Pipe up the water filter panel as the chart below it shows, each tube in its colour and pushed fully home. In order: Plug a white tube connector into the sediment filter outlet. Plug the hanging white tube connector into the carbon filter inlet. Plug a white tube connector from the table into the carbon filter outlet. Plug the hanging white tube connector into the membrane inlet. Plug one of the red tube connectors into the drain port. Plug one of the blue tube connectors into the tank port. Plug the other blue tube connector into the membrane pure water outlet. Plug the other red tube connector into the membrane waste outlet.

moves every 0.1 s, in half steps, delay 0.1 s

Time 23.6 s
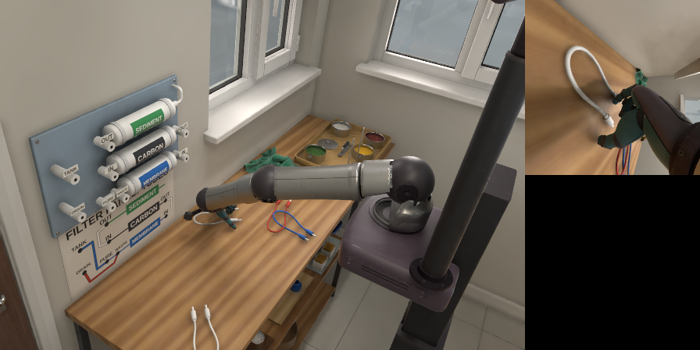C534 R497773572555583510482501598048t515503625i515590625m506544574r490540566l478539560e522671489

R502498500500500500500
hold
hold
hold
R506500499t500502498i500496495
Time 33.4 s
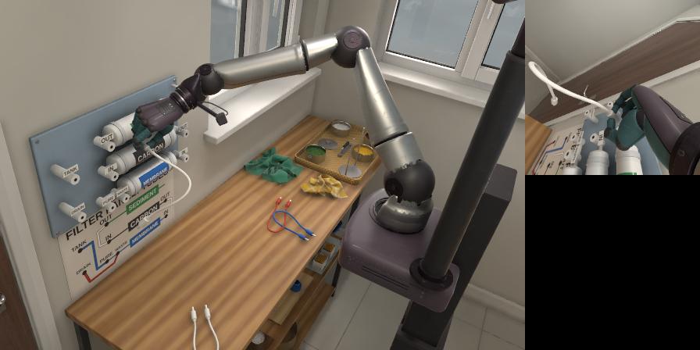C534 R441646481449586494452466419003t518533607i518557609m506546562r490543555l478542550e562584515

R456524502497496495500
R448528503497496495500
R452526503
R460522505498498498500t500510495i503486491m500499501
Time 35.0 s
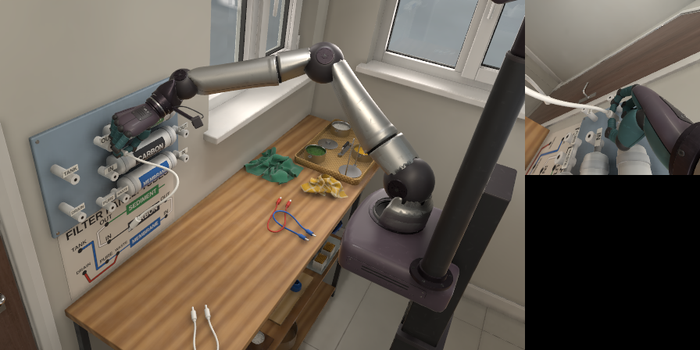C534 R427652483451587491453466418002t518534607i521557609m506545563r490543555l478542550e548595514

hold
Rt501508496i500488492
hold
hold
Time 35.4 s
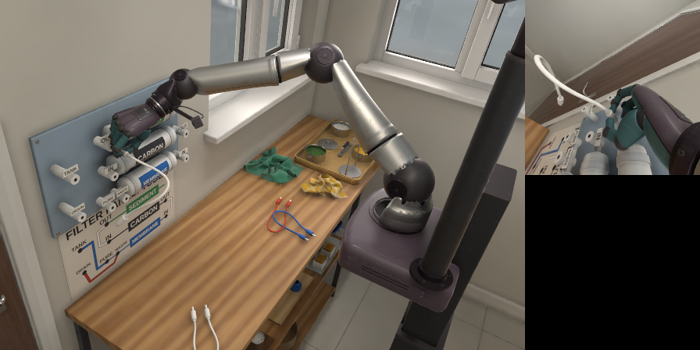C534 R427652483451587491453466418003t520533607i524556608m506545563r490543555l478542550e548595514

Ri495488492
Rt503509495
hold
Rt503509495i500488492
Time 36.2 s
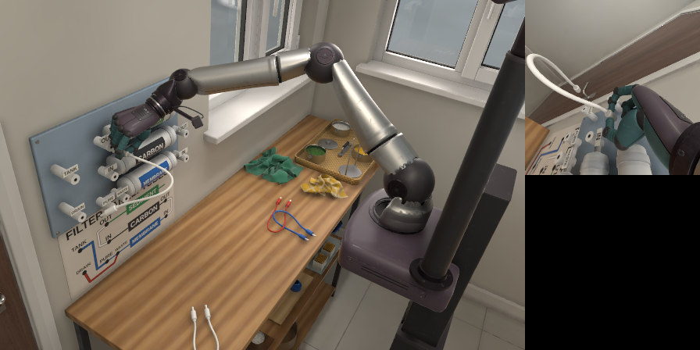C534 R427652483451587491453466418003t520533607i526556608m506545563r490543555l478542550e548595514

hold
hold
hold
hold
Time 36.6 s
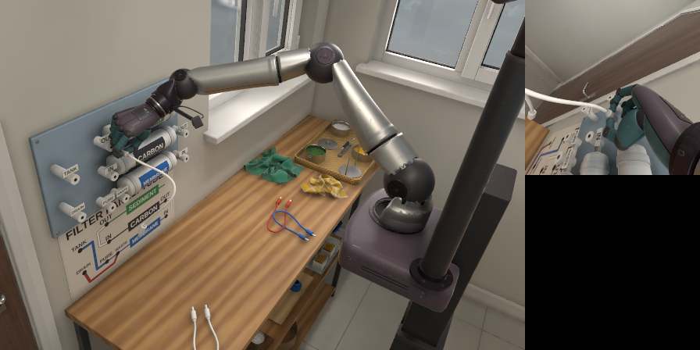C534 R427652483451587491453466418003t520533607i523556608m506545563r490543555l478542550e548595514

hold
hold
hold
hold
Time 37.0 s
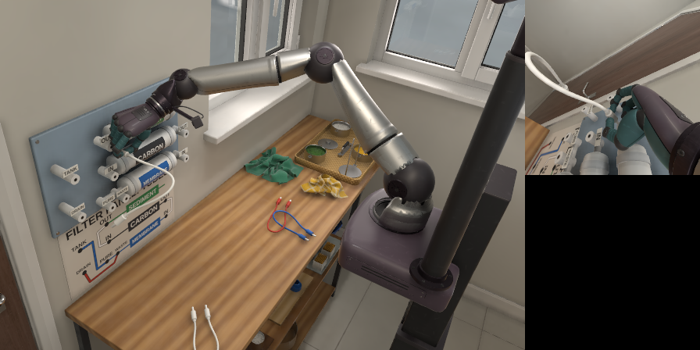C534 R427652483451587491453466418003t520533607i523556608m506545563r490543555l478542550e548595514

hold
hold
hold
hold
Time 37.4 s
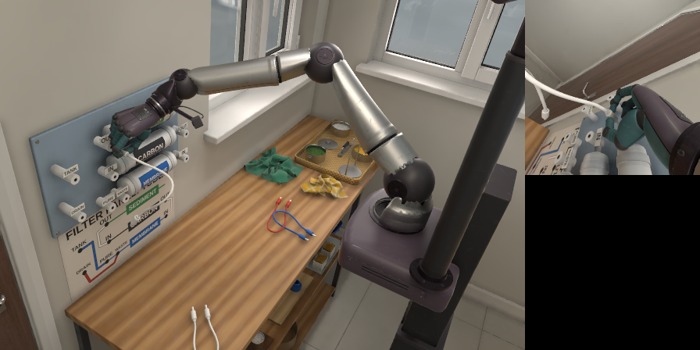C534 R427652483451587491453466418003t520533607i523556608m506545563r490543555l478542550e548595514

hold
hold
hold
R504498499500502502500
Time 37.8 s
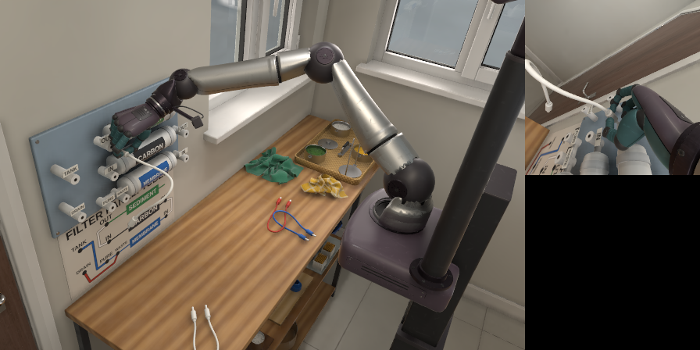C534 R427652483451587491453466418003t520533607i523556608m506545563r490543555l478542550e548595514

R504496499504512509500
R504494499511522517500
R504492499514530522500
R506490501516530522500
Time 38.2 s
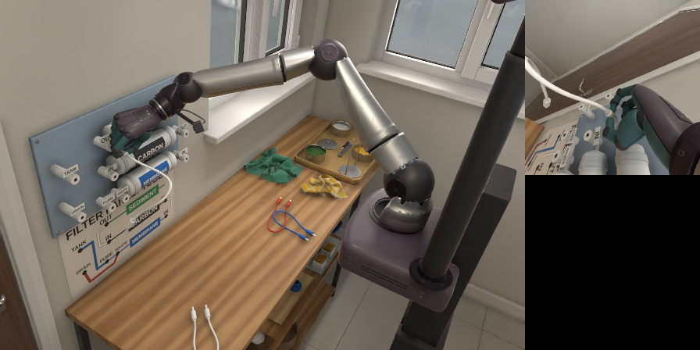C534 R427652483446584498449466421003t520533607i523556608m506545563r490543555l478542550e550593514

R503494503511522515500
Ri499488493
R499498504
R498498502500500502500i500489493
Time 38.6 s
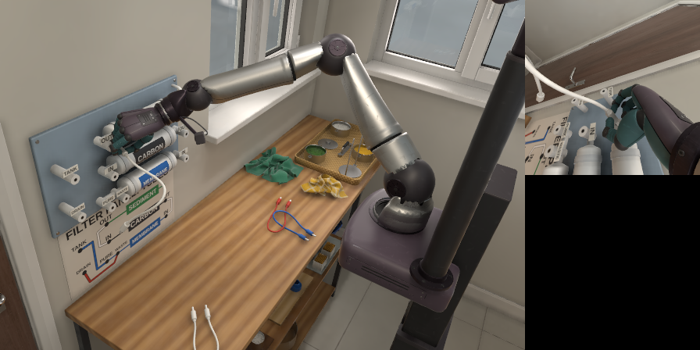C534 R426651484440579510443466425003t521533607i518556608m506545563r490543555l478542550e554589514

R498498502i502490494
R500498502
R499496504
R499498504
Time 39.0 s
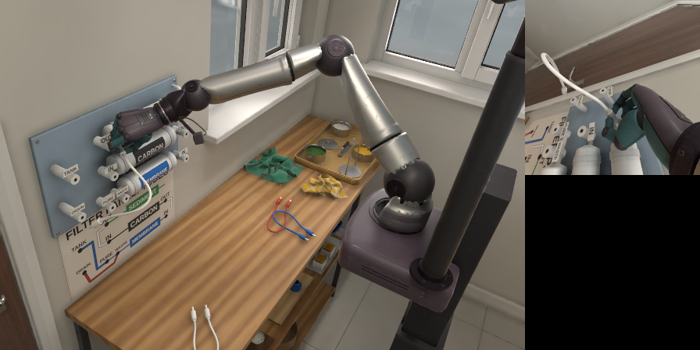C534 R425651484440579510443466425003t521533607i518556608m506545563r490543555l478542550e554590514

hold
hold
hold
hold
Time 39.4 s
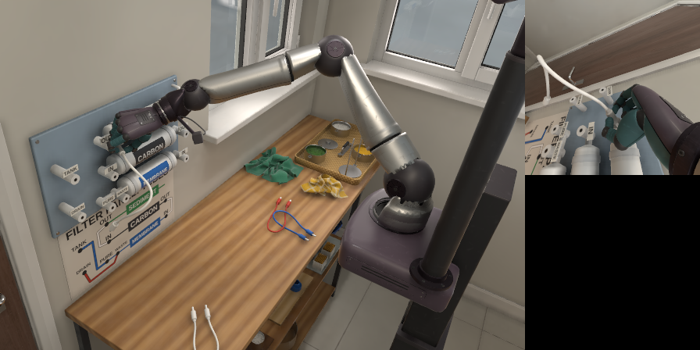C534 R425651484440579510443466425003t521533607i518556608m506545563r490543555l478542550e553590514

hold
Rt499509495
hold
hold
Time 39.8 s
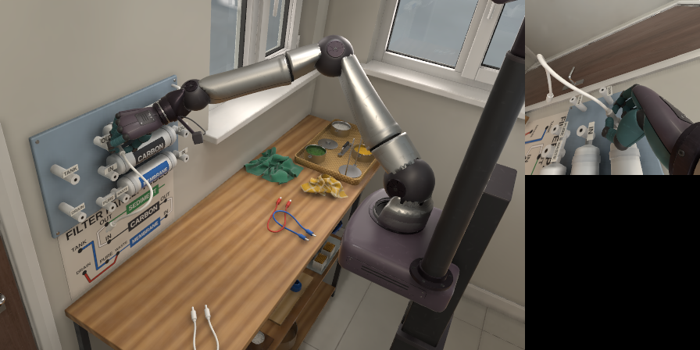C534 R425651484440579510443466425003t521533607i518557608m506545563r490543555l478542550e553590514

hold
hold
hold
hold
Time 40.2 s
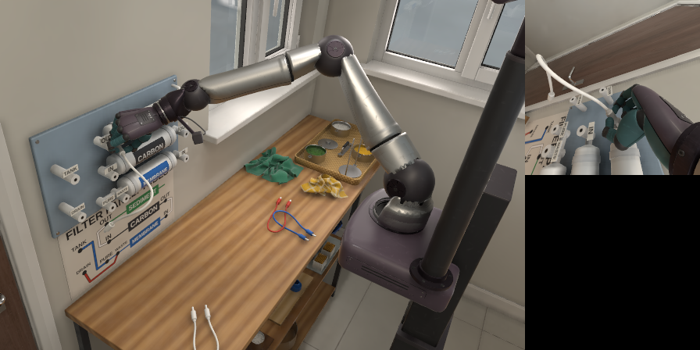C534 R425651484440579510443466425003t521533607i518557608m506545563r490543555l478542550e553590514

hold
Rt498509496i502489494
hold
hold
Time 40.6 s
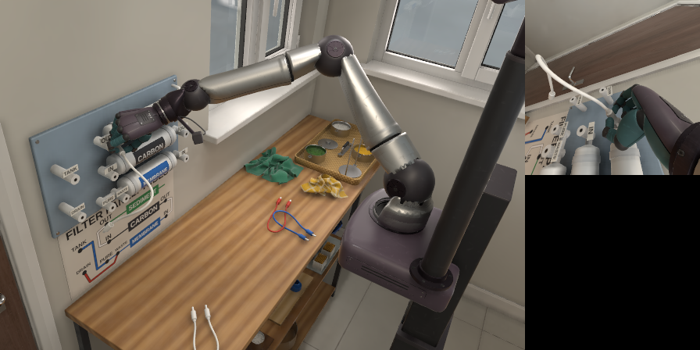C534 R425651484440579510443466425003t520533607i518557608m506545563r490543555l478542550e553590514

hold
hold
hold
hold
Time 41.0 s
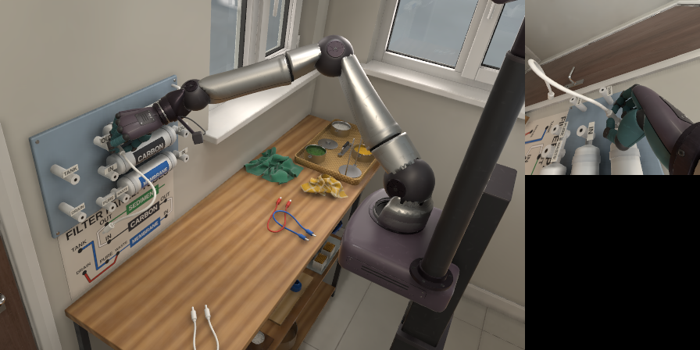C534 R425651484440579510443466425003t519533607i518557609m506545563r490543555l478542550e553590514

hold
hold
hold
hold
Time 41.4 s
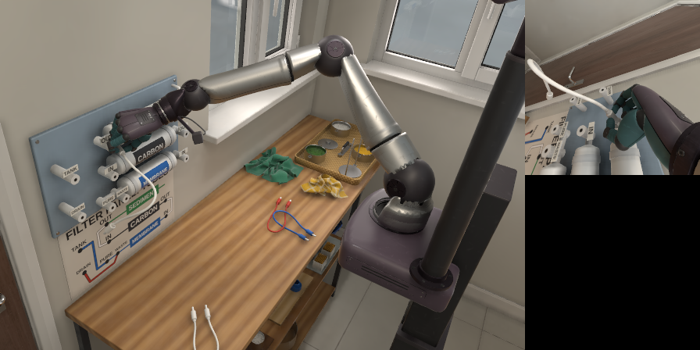C534 R425651484440579510443466425003t519533607i518557609m506545563r490543555l478542550e553590514

hold
hold
hold
hold
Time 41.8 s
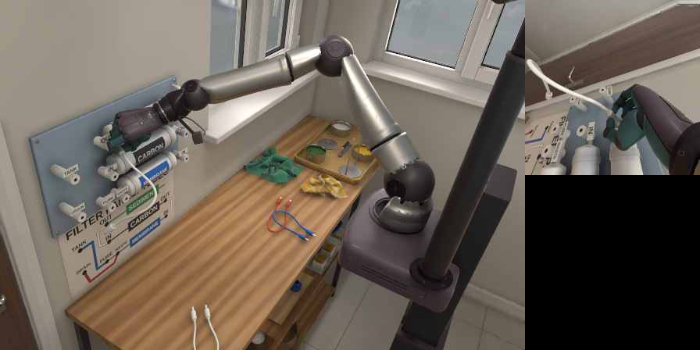C534 R425651484440579510443466425003t519533607i518557609m506545563r490543555l478542550e553590514

hold
hold
hold
R507496497t499509495i503488492
R509498496
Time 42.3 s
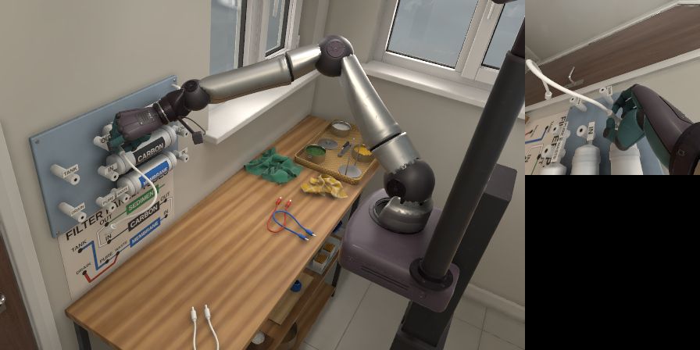C534 R425651484440579510443466425003t519533607i518557609m506545563r490543555l478542550e553590514

hold
hold
hold
R504496501
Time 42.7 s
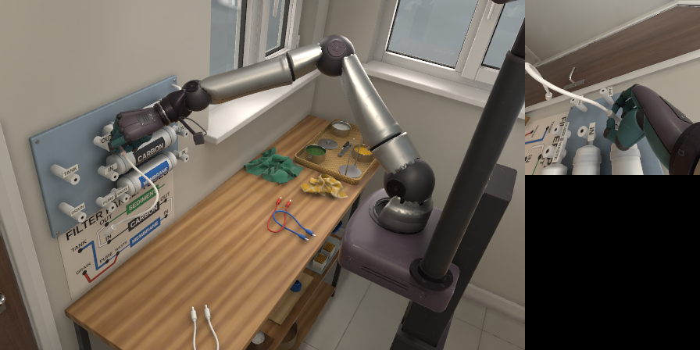C534 R426651484440579510443466425003t518533607i518557609m506545563r490543555l478542550e554590514

hold
R509496498
R513498495
R520492494500496498500
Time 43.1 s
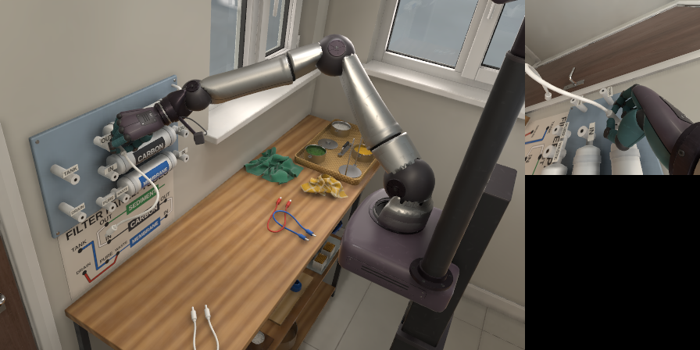C534 R426651484440579510443466425003t518533607i518557609m506545563r490543555l478542550e554590514

R524484495498492498500
R524468501497482495500
R523456507495474493500
R522446513494468488500t499509495
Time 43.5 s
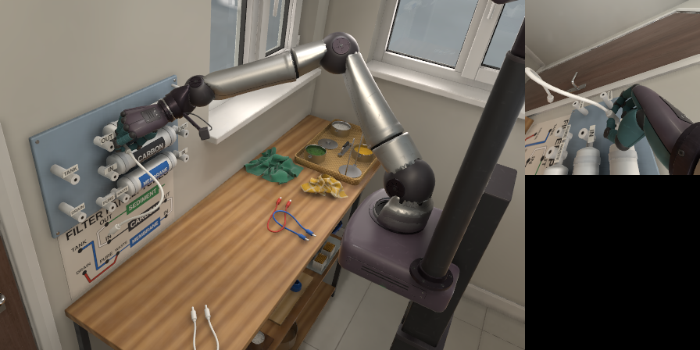C534 R429648483441580505447466422003t518533607i518557609m506545563r490543555l478542550e556588515

R521444515494466488500t499511494i503486490
R519448515496468489500t500513493i503484489
R516458512496474491500t501515491i504482487
R513472507497482493500t502516491i504481486
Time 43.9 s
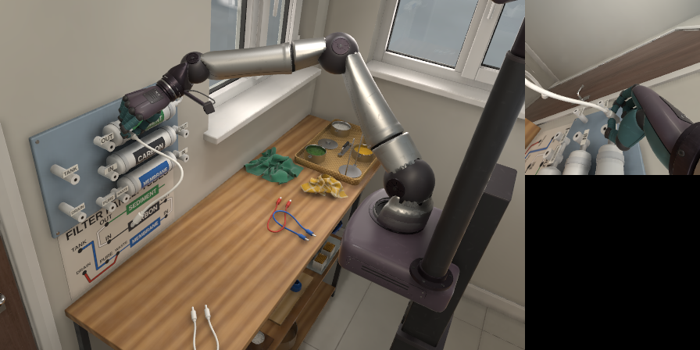C534 R433639484446584492461467414003t517533607i519557609m506545563r490543555l478542550e556589515

R509482504t502511494i503485489m500500499
R506490501498494500500t501508496i502488492
hold
R504496501
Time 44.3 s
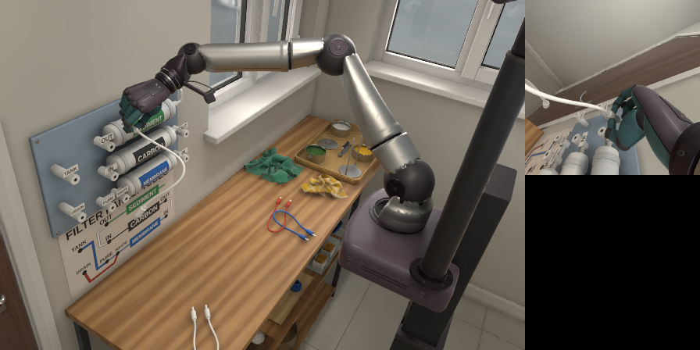C534 R434637485448585488466466412002t516533606i521557609m506545562r490543555l478542550e555590515

R504496501500500500500m500500501
R504498501
Rt504507497
hold
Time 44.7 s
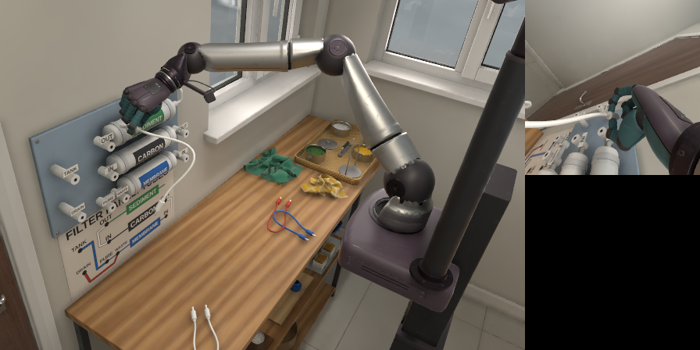C534 R434636485448585487466466412001t515534606i525556608m506545563r490543555l478542550e555590515

hold
hold
Rt504508496
R502500498500502498500
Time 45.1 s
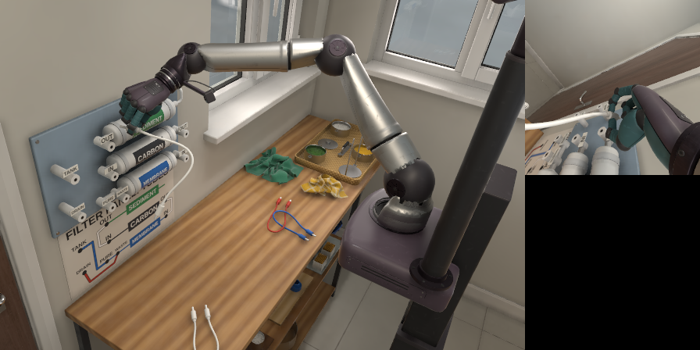C534 R434636485448585487466466412002t515534607i525556608m506545563r490543555l478542550e555590515

R500506498501508496500t505508496i496488492
R499512496503514495500
R497516495503520495500
R497520495504524493500
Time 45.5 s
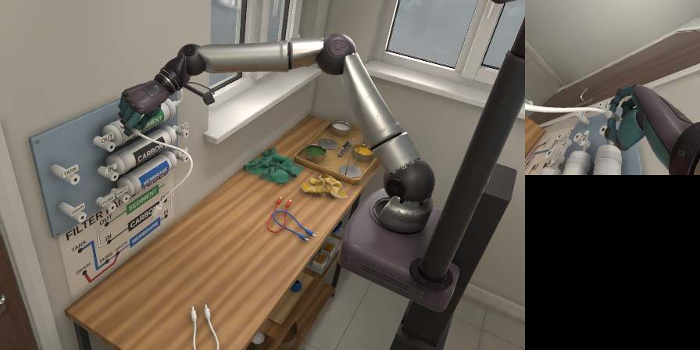C534 R433638485450586491461468414002t518533607i522557609m506545563r490543555l478542550e555589514

R497522495504526493500
R497522495504526491500
R497522495504526491500
R495522495504526491500
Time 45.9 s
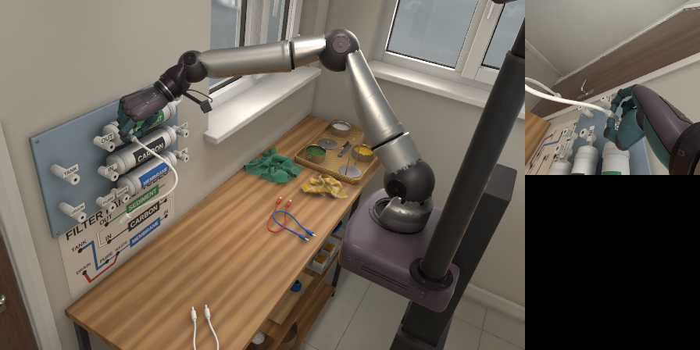C534 R432642484453588499449471419003t519533607i522557609m506545563r490543555l478542550e555585510

R495522495504526491500t503510495i500487491
R495522495504526493500t503508496i500488492
R495522495504526493500
R495524495504526491500t501510495
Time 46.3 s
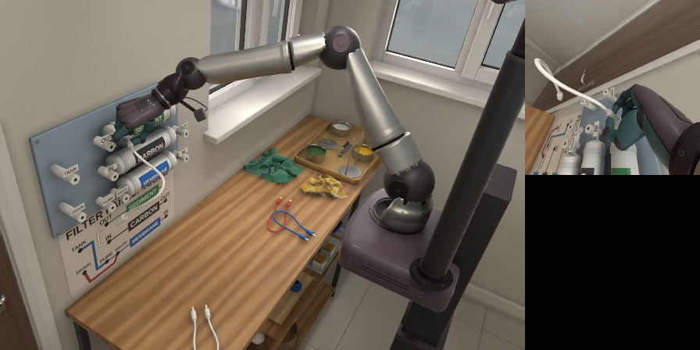C534 R431647484459591508434477429003t521533607i518556608m506545563r490543555l478542550e554581503

R495522495504524491500
R495522495504524491500
R494518499504520493500t499509496i502490494
R493512503503516495500
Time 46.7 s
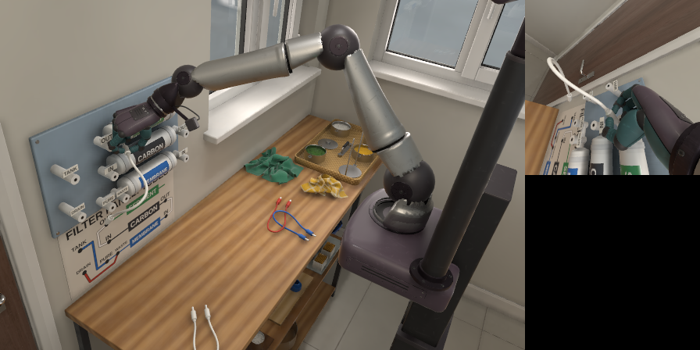C534 R429651483466593516423482439003t521533607i518556608m506545563r490543555l478542550e551579495

R490506506
R490500508i502489493
hold
R499498504
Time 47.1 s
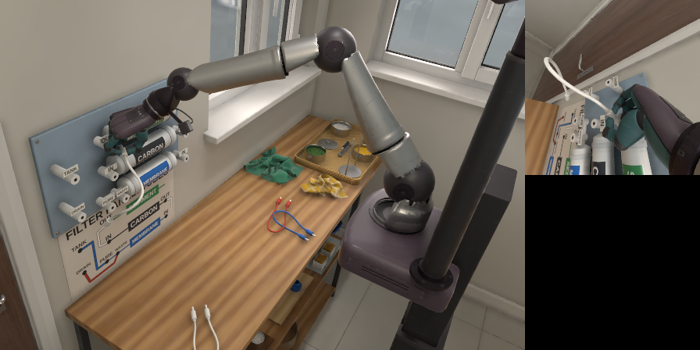C534 R427652484469593519420484443003t521533607i518556608m506545563r490543555l478542550e548579491

hold
hold
hold
hold
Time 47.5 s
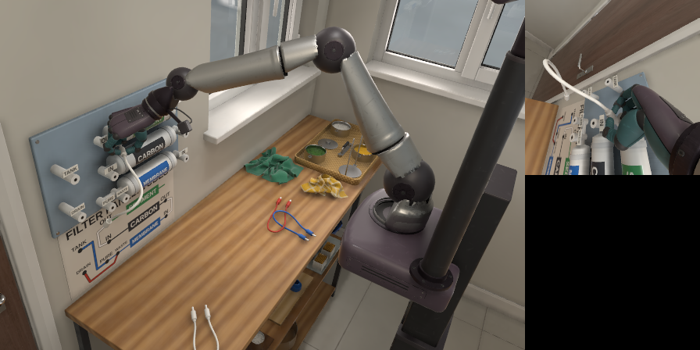C534 R427652484469593519420485443003t521533607i518556608m506545563r490543555l478542550e548579491

hold
hold
Rt498509495
hold
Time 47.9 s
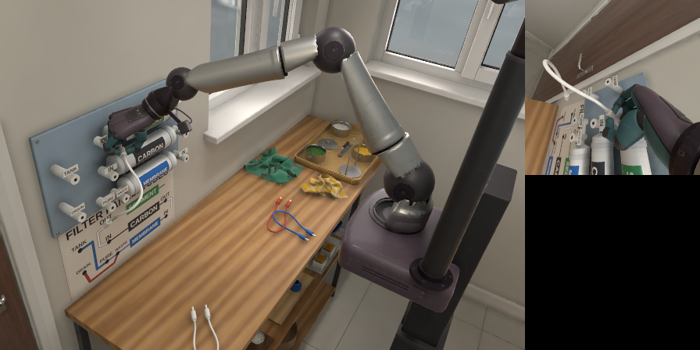C534 R427652484469593519420485443003t520533607i518556608m506545563r490543555l478542550e548579491

R503498503501490504500
R502498502505478507500
R501498504506470510500
R499496504506464512500
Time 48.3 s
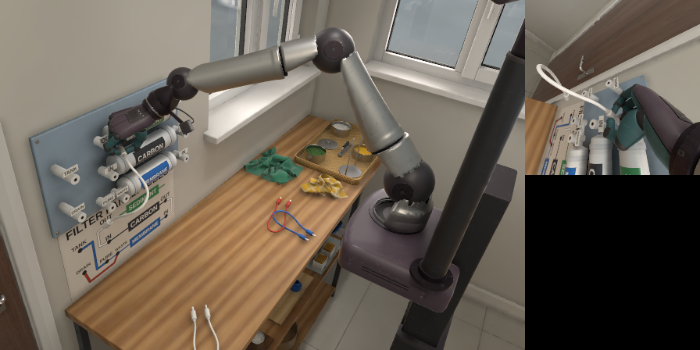C534 R427652484465592518424484437003t519533607i518557608m506545563r490543555l478542550e548580494

R499496504506464512500e495532548
R499496504506464512500t500510495i503487492
R499496504506472510500t500511494i503487491
R499498504503484505500t500508496i503489493
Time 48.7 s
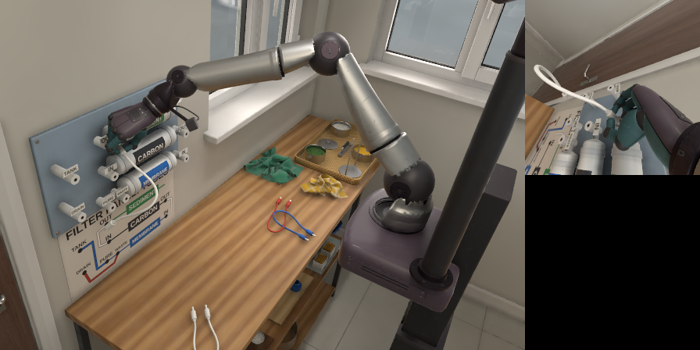C534 R426652485456589513440482422003t519533607i518557608m506545563r490543555l478542550e548585502

hold
R499498504
R499498504
R499498504
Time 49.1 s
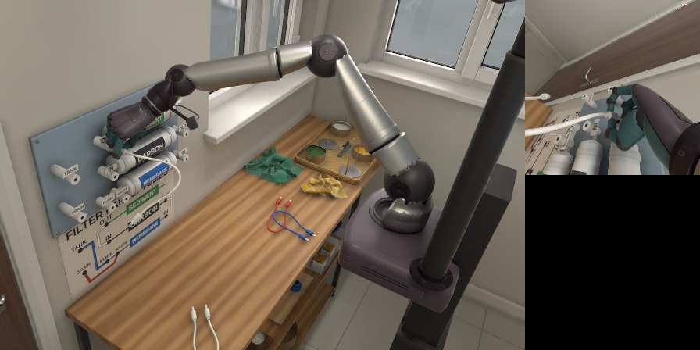C534 R425652485454588512444482419002t516533607i527555608m506545563r490543555l478542550e547587504

R499498504t504508496i494490493
R497498505t504510495i494488492
R502498500t505512493i496485489
R503496507t504513493
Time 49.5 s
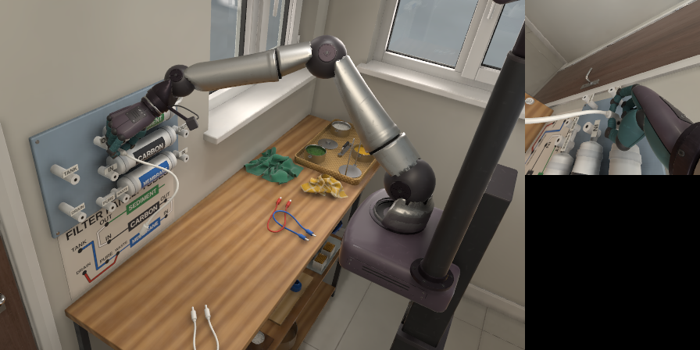C534 R425652484455588512445482419002t517534606i521557609m506545563r490543555l478542550e547588504

hold
Ri503484489
hold
hold
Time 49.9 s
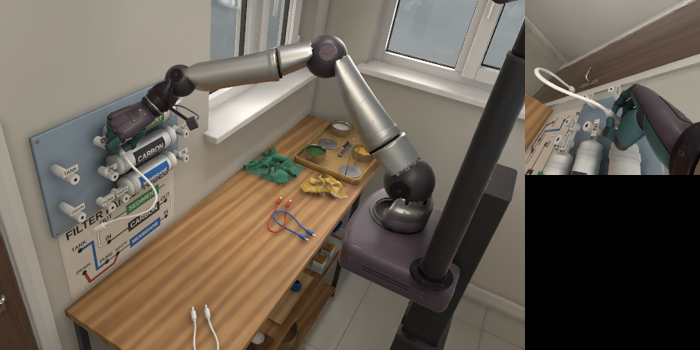C534 R425652485454588512444482419002t520534606i519557608m506545563r490543555l478542550e547588504

Rt500514493i504483489
Rt500516492i504482487
Rt501518490i505480485
Rt501519490i505479485
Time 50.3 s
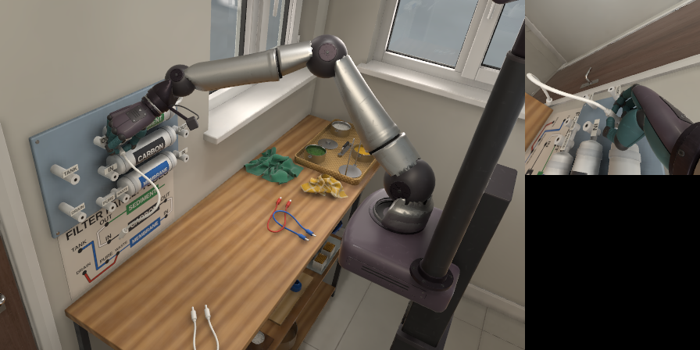C534 R425652485455588512444482419002t520534606i518557608m506545563r490543555l478542550e547587504

hold
hold
hold
hold
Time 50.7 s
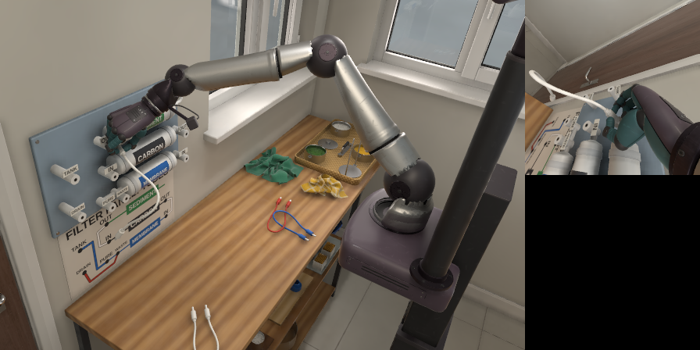C534 R425652485455588512444482419002t520534606i518556608m506545563r490543555l478542550e547587504

hold
hold
hold
hold
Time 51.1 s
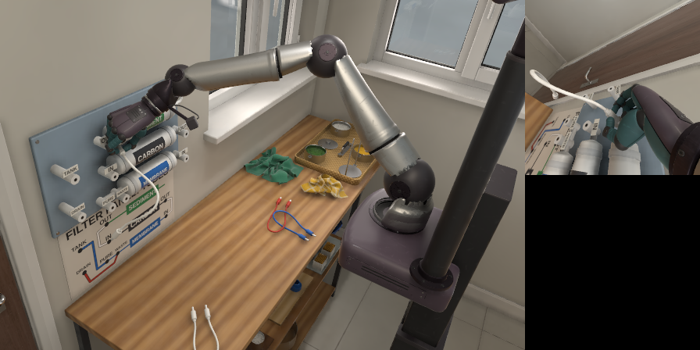C534 R425652485454588512444482419002t520534606i518556608m506545563r490543555l478542550e547587504

hold
Rt500519490i505479484
hold
hold
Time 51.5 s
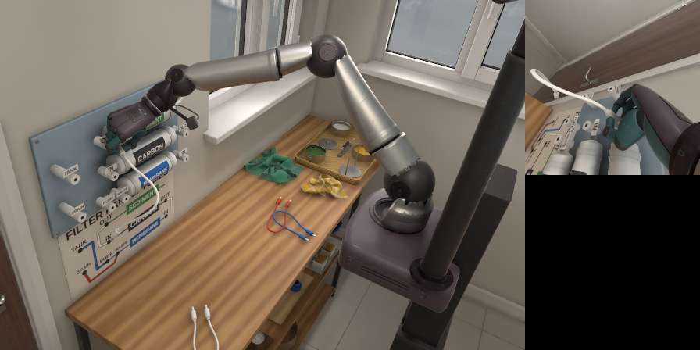C534 R425652485455588512444482419002t520534606i519556608m506545563r490543555l478542550e547587504

hold
hold
hold
hold
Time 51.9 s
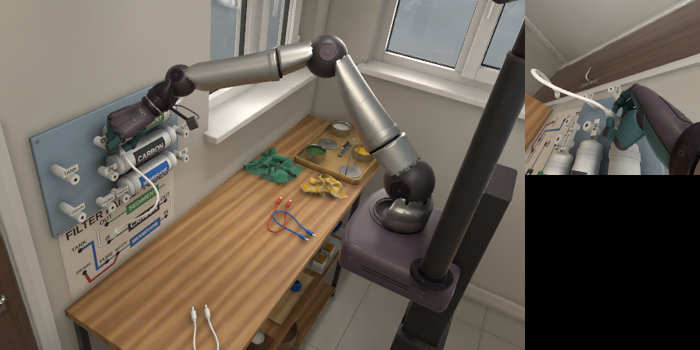C534 R425652485455588512444482419002t520534606i519556608m506545563r490543555l478542550e547587504

hold
R504498499t499519489
R509498498
hold
Rt499517491i505481485
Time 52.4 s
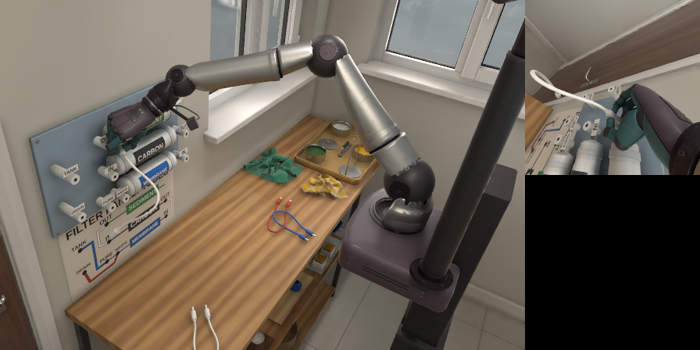C534 R425652485454588512444482419002t519534606i518556608m506545563r490543555l478542550e547587504

Rt499512494i504484488m500500499
Rt498507496i503487491r500501499
Rt499507497i503488492
hold
